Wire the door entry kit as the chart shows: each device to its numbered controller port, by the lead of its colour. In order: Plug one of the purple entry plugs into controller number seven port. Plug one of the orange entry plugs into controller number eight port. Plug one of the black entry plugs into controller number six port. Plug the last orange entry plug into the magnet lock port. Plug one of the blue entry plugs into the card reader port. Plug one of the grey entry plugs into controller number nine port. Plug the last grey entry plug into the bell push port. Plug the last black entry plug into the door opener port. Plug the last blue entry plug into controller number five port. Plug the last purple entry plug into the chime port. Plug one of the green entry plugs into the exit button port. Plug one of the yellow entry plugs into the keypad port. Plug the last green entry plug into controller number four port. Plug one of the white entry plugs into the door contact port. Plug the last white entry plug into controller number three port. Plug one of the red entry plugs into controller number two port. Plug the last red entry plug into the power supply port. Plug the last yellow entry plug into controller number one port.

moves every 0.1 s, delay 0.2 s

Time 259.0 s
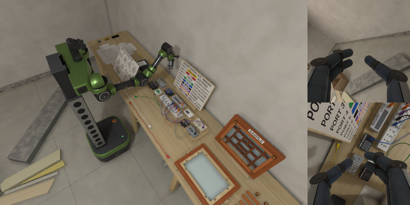C551 R540760572515597483461490409022t500480645i512519647m488519647e470757523 L251777668404525509525572565022t500520645i512480647m488481647e320819603

B500524500
R497498502499500500500 B500533500
B500533500
B499523500
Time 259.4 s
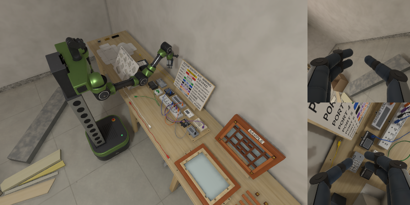C551 R536761578515598484461491409022t500480645i512519647m488519647e465757531 L247776675403524509525572565022t500520645i512480647m488481647e315819611

hold
hold
hold
hold
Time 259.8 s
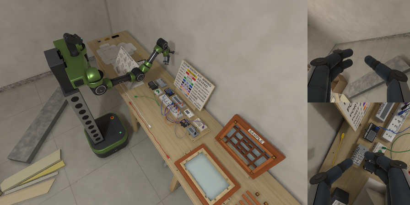C551 R532760584515597483461490409022t500480645i512519647m488519647e462756535 L242777681403525509524572565022t500520645i512480647m488481647e312819615

R496499505
hold
hold
hold
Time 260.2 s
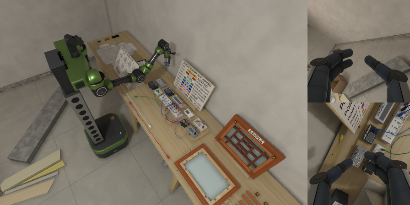C551 R532760584515597483461490409022t500480645i512519647m488519647e462756536 L243777681404525509525572564022t500520645i512480647m488481647e312819615

hold
hold
hold
hold
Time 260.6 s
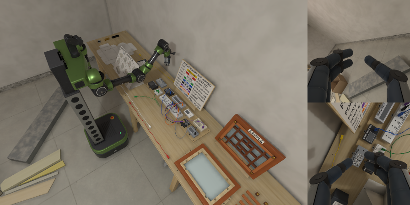C551 R532760583515597483461490409022t500480645i512519646m488519647e462756536 L243776680403524509525572565022t500520645i512480647m488481647e312819615

hold
R500500498 L500500498
R500504498e500504500 L500504498e501505500
R500511498e500511500 L500510498e501512501
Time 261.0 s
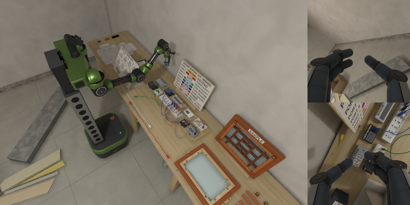C551 R532760584515597483461490409022t500480645i512519647m488519647e462756536 L243777680404525509525572565022t500520645i512480647m488481647e312819615

R499519498e500519500 L500518499e500520501
R499526499e500525500 L500525499e501525499
R499532499e499530500 L500532499e503529496
R500531498e499530500 L499531498e502529497
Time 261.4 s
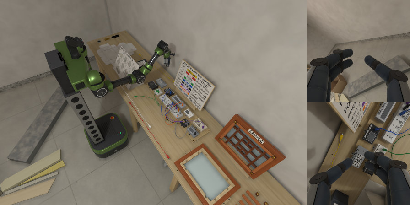C551 R532766584515597483461490409022t500480645i512519647m488519647e462762536 L243782680404525509525572565022t500520645i512480647m488481647e312824615

R500529498e500528500 L499529498e501528499
R500527498e500527500 L499528498e501528499
R499527498e500527500 L500527499e501527500
R499525498e500525500 L500525499e501526501
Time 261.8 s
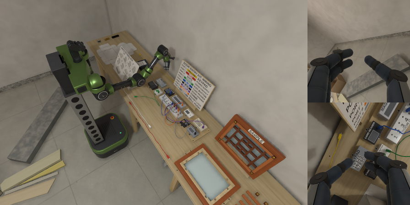C551 R532777584515597483461490409022t500480645i512519647m488519647e462772535 L243793680403525509525572565022t500520645i512480647m488481647e312834614

R500524499e500524500 L500524499e500526501
R500525499e500525500 L500525499e500526501
R500526499e500526500 L500526498e501527500
R499526498e500526500 L500525498e500527501
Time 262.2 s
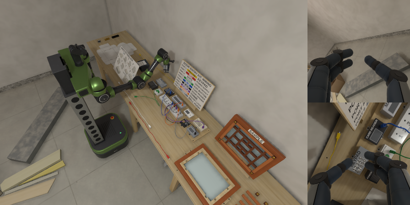C551 R532785584515597483461490409022t500480645i512519646m488519647e462781535 L243802680403525509525572565022t500520645i512480647m488481647e313843614

R499526498e500526500 L499526498e500527500
R499525498e500525500 L499524499e500526502
R500520499e501521501 L499520499e499524504
R500513499e501514501 L500513499e499517505
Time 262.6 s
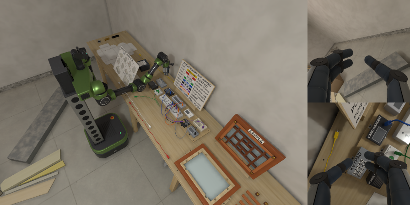C551 R532794584515597483461490409022t500480645i512519647m488519647e462790535 L243811680404525509525572565022t500520645i512480647m488481647e312852614

hold
hold
hold
hold
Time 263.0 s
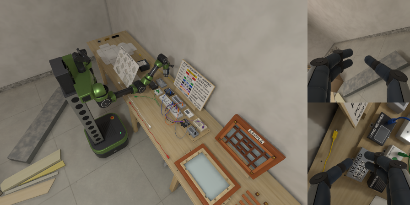C551 R532798584515597483461490409022t500480645i512519647m488519647e462793536 L243814680404525509525572565022t500520645i512480647m488481647e312856615

R503504503498500497500
R507507509497500494500
R511510514495499490500
R512511516493499487500
R513513517491499485500
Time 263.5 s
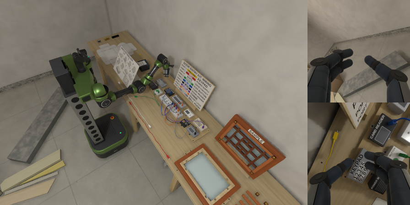C551 R534799586519596481460489409022t500480645i512519647m488519647e461794537 L243814680404525509525572565022t500520645i512480647m488481647e312856615

R514514518490499483500
R514514518489498481500
R514514518489498481500
R513515517490498481500
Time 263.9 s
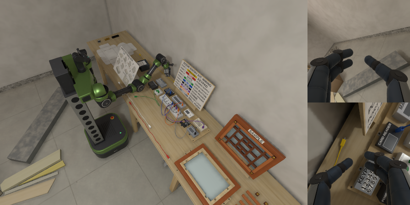C551 R539804592534589471459486410022t500480645i512519647m488519647e456795542 L243814680404525509525572565022t500520645i512480647m488481647e312856615

R512517516491498483500
R509521512492499486500
R507524509494499489500
R504525505
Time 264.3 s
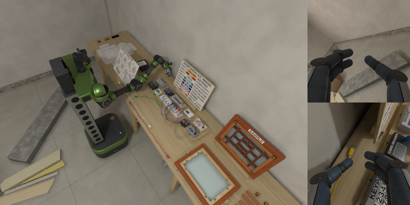C551 R544809597552576462458484411022t500480645i512519647m488519647e452798546 L243814680404525509525572565022t500520645i512480647m488481647e312856615

R502523502
R501516499500500498500
R500508499500500499500
hold
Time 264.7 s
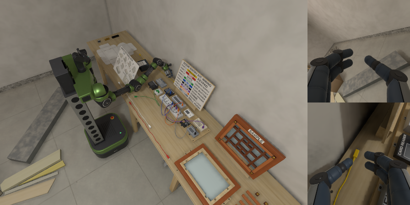C551 R546817599558571459457484411022t500480645i512519647m488519647e450801546 L243814680404525509525572565022t500520645i512480647m488481647e312856615

hold
hold
R507505495500497500500
R515510491500494500500
